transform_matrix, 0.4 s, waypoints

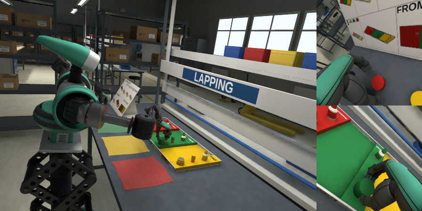R 561 -14 915, 0 1 -100, 99 13 0, 37, tips 15 19 124, 24 71 126, 6 71 125, -10 43 56, -22 42 51. L 297 693 913, 0 0 -100, -54 -84 0, 68, tips 15 -5 124, 24 -88 125, 6 -89 125, -10 -40 66, -22 -39 59. Base. Camera 0 -1164 1491, 39 88 -27, 92 -37 11
right matrix: -0.132 0.991 0.000 0.561 0.991 0.132 0.008 -0.014 0.008 0.001 -1.000 0.915; gripper: 0.037; thumb: 0.015 0.019 0.124; index: 0.024 0.071 0.126; middle: 0.006 0.071 0.125; ring: -0.010 0.043 0.056; little: -0.022 0.042 0.051
left matrix: 0.843 -0.539 -0.004 0.297 -0.539 -0.843 0.001 0.693 -0.004 0.001 -1.000 0.913; gripper: 0.068; thumb: 0.015 -0.005 0.124; index: 0.024 -0.088 0.125; middle: 0.006 -0.089 0.125; ring: -0.010 -0.040 0.066; little: -0.022 -0.039 0.059
base: 0.000 0.000 0.000

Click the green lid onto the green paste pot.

right matrix: -0.133 0.991 0.000 0.561 0.991 0.133 0.008 -0.014 0.008 0.001 -1.000 0.910; gripper: 0.022; thumb: 0.016 0.039 0.120; index: 0.023 0.062 0.124; middle: 0.005 0.063 0.123; ring: -0.011 0.042 0.056; little: -0.021 0.042 0.051
left little: -0.021 -0.039 0.059
